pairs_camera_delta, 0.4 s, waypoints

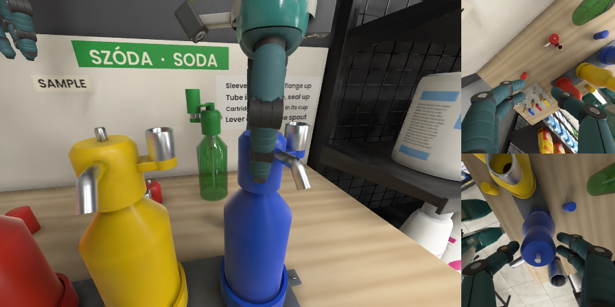R 32 -5 178, -1 93 37, 17 -36 92, 59, tips 0 -39 145, 12 38 147, -12 37 147. L -339 -174 268, 0 93 37, 87 18 -46, 40, tips 0 29 145, 12 -28 146, -12 -28 146. Base. Camera 300, 0 -93 -37

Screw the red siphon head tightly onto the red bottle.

R: position x=+1 y=-4 z=-1 rotation rx=-0.1 ry=+0.0 rz=+0.0 grip=+1 thumb thumb_x=+0 thumb_y=+0 thumb_z=+0 index index_x=+0 index_y=+0 index_z=+0 middle middle_x=+0 middle_y=+0 middle_z=+0 | L: position x=+4 y=+2 z=+3 rotation rx=-0.1 ry=+0.2 rz=+0.1 grip=+4 thumb thumb_x=+0 thumb_y=+5 thumb_z=+0 index index_x=+0 index_y=-5 index_z=+0 middle middle_x=+0 middle_y=-5 middle_z=+0 | base forward=+0 left=+0 turn_left=+0.0
